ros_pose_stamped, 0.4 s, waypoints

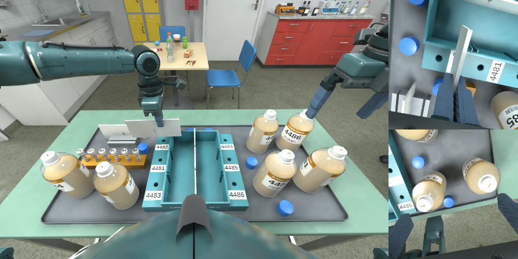R 382 -329 314, 0 0 -100, -1 -100 0, 110. L 500 116 177, 0 -3 -100, -100 -1 0, 3. Base. Head 0 45. Camera 111 0 531, 71 0 -71, 0 -100 0
right_pose: {position: {x: 0.3822, y: -0.3288, z: 0.3145}, orientation: {x: 1.000, y: -0.003, z: -0.001, w: 0.001}}
right_gripper: {position: 0.1100}
left_pose: {position: {x: 0.4998, y: 0.1164, z: 0.1770}, orientation: {x: 0.711, y: -0.703, z: 0.010, w: 0.012}}
left_gripper: {position: 0.0030}
base: {forward: 0.0000, left: 0.0000, turn_left: 0.000}
head: {pan: -0.001, tilt: 0.785}

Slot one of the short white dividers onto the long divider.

right_pose: {position: {x: 0.3823, y: -0.3287, z: 0.3149}, orientation: {x: 1.000, y: -0.003, z: 0.000, w: 0.001}}
left_pose: {position: {x: 0.4656, y: -0.0209, z: 0.1847}, orientation: {x: 0.708, y: -0.706, z: 0.018, w: 0.021}}
left_gripper: {position: 0.0004}
base: {forward: -0.0003, left: -0.0001, turn_left: 0.000}
